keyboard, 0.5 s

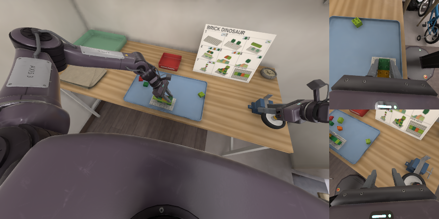R 448 426 233, -20 82 54, 94 0 35, 44. L 31 565 379, 55 81 -19, -33 1 -95, 30. Camera 636, 0 88 47, 100 0 0

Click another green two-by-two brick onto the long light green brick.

R> f1 w1 L> d2 r10 z14
